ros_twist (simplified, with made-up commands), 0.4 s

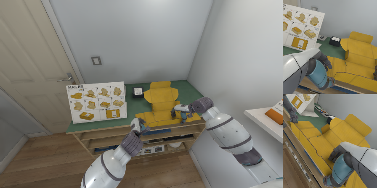R 560 -385 906, -7 -2 -100, 94 34 -7, 62, tips 22 16 153, 30 98 154, 6 98 154. L 535 -113 921, 28 -63 -72, -91 -40 -1, 34, tips 22 -31 153, 30 -85 155, 6 -85 154. Base. Camera 150 -13 1529, 77 -14 -62, -18 -98 0

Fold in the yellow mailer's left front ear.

right_twist: {linear: {x: 0.000, y: 0.000, z: 0.000}, angular: {x: 0.00, y: 0.00, z: 0.00}}
right_gripper: {position: 0.061}
right_thumb: {thumb_x: 0.000, thumb_y: 0.000, thumb_z: 0.000}
right_index: {index_x: 0.000, index_y: 0.000, index_z: 0.000}
right_middle: {middle_x: 0.000, middle_y: 0.000, middle_z: 0.000}
left_twist: {linear: {x: 0.056, y: -0.053, z: -0.002}, angular: {x: -0.05, y: -0.02, z: 0.37}}
left_gripper: {position: 0.034}
left_thumb: {thumb_x: 0.000, thumb_y: 0.000, thumb_z: 0.000}
left_index: {index_x: 0.000, index_y: 0.000, index_z: 0.000}
left_middle: {middle_x: 0.000, middle_y: 0.000, middle_z: 0.000}
cmd_vel: {linear: {x: 0.000, y: 0.000}, angular: {z: 0.000}}
